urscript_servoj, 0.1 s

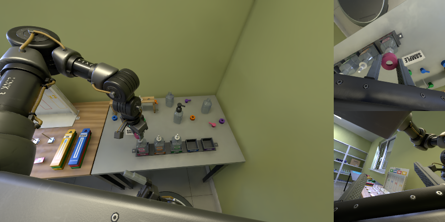R joints -20 3 -49 111 -37 18 -41, 155 172 264, 14 85 50, 78 -41 47, 110. L joints 98 28 -112 130 -71 -5 162, 393 191 193, 0 0 -100, 47 88 0, 34. Torso joints 810. Base. Head 9 51. Camera 126 12 720, 63 10 -77, 15 -99 0
servoj([-0.3460, 0.0496, -0.8577, 1.9363, -0.6398, 0.3177, -0.7191]) # right
rq_move(0) # right
servoj([1.7191, 0.4812, -1.9526, 2.2718, -1.2477, -0.0934, 2.8296]) # left
rq_move(177) # left
set_torso([0.810])
set_base([0.000, 0.000, 0.0000])
set_head([0.1544, 0.8822])

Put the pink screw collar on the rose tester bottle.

servoj([1.7122, 0.4814, -1.9557, 2.2672, -1.2461, -0.1002, 2.8229]) # left
rq_move(186) # left
